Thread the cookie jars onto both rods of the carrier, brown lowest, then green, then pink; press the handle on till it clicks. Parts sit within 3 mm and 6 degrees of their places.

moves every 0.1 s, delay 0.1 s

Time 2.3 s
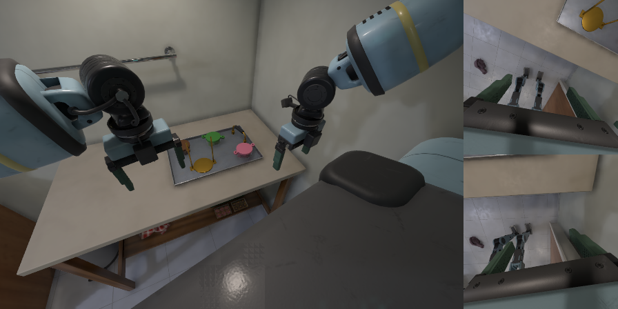C546 R544595337500600501585500553110e591488305 L456583312500600500585500553110e402538258

hold
B504501502
B513503508
B525506515
B538509522
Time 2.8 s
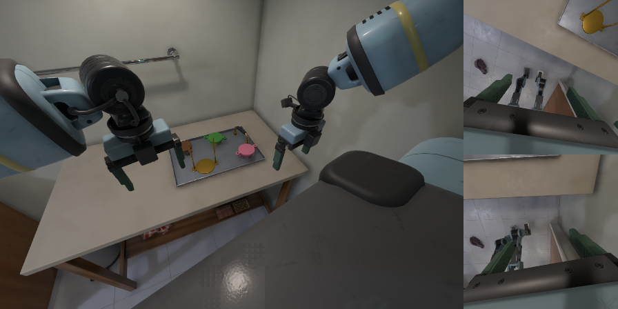C546 R544595337500600501584500554110e592488305 L455583312500600500585500553110e402538258

B548512528
B555514532
B559516535
B562516536
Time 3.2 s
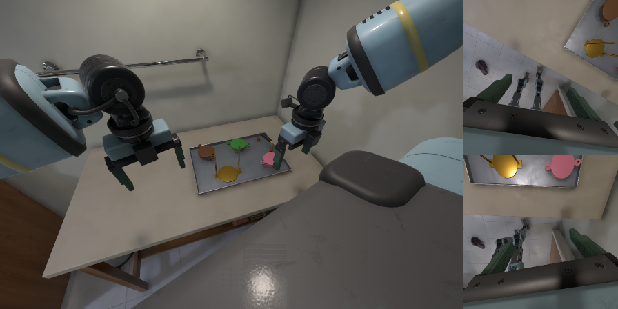C546 R544595337500600501584500553110e595488301 L456583312500600500585500553110e404538257

B560516535
B555514533
B549513529
B540510523
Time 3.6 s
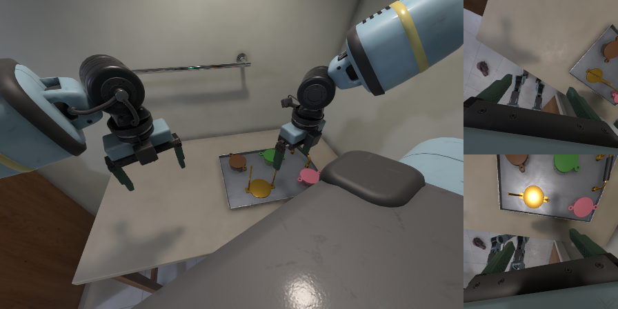C546 R544595337500600500585500553110e595488302 L456583312500600500585500553110e404538256

B528507516
B515504510
hold
hold
